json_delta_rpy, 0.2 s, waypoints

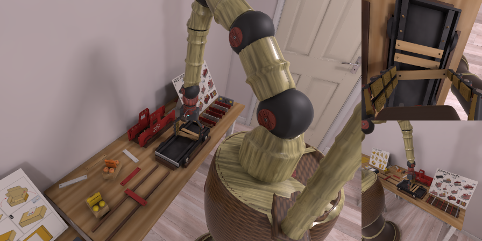R 368 -320 78, 0 1 -100, -100 1 0, 118. Base. Camera 155 475 799, 25 -76 -60, -95 -32 1

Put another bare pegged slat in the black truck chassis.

{"arm": {"position": {"x": -3.9, "y": -52.9, "z": 1.2}, "rotation": {"roll": -0.4, "pitch": 0.0, "yaw": -9.1}, "grip": 0.84}, "base": {"forward": 0.2, "left": 0.0, "turn_left": 0.0}}
